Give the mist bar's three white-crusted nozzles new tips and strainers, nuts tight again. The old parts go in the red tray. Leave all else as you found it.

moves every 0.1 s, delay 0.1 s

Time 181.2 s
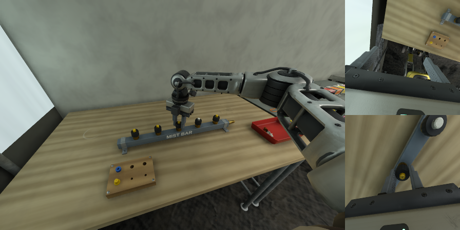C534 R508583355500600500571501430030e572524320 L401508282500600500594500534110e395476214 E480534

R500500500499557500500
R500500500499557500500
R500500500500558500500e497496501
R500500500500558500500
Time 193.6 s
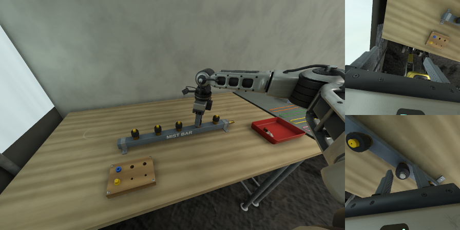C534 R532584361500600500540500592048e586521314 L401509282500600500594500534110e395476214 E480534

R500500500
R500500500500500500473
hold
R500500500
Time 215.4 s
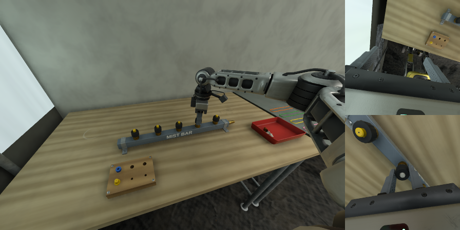C534 R532582361500600500501500400031e587523314 L401509282500600500594500534110e395476214 E480534

R500500500500443500500
R500500500500442500500
R500500500500442500500e501499499
R500500500500443500500
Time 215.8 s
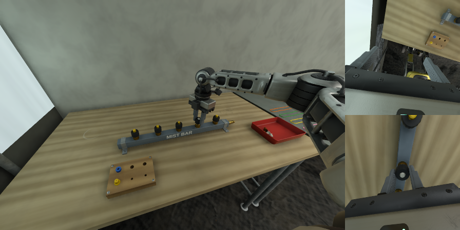C534 R532582361500600500575500434031e587524314 L401509282500600500594500534110e395476214 E480534

R500500500500443500500
R500500500500442500500
R500500500500442500500
R500500500500443500500e500499500
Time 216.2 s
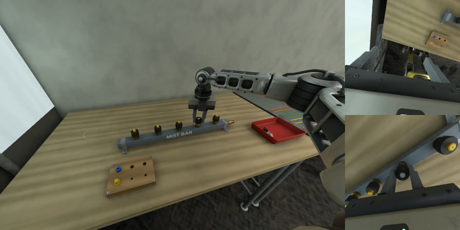C534 R532582361500600500599500512031e587524314 L401508282500600500594500534110e395476214 E480534

R500500500500447500500
R500500500500466500500
R500500500500486500500
hold
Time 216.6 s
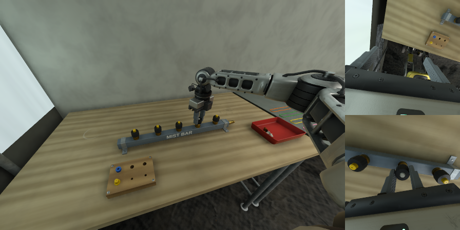C534 R532582361500600500575500566031e587524314 L401509282500600500594500534110e395476214 E480534

hold
R500500500500502500510
R500500500500507500509
R500500500500524500500
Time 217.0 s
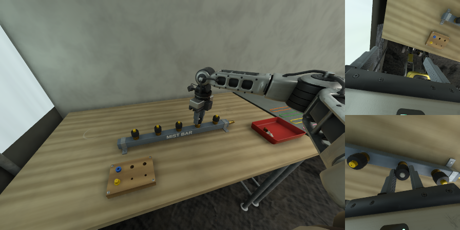C534 R532582361500600500575500566040e587524314 L401509282500600500594500534110e395476214 E480534

R500500500500542500500
R500500500500552500500
R500500500500556500500e501497499
R500500500500557500500
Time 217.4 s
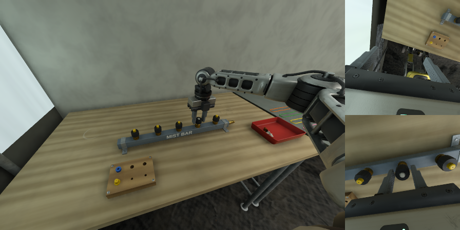C534 R532582361500600500599500511040e587524314 L401509282500600500594500534110e395476214 E480534

R500500500500557500500
R500500500500556500500
R500500500500556500500
R500500500500557500500e499496500
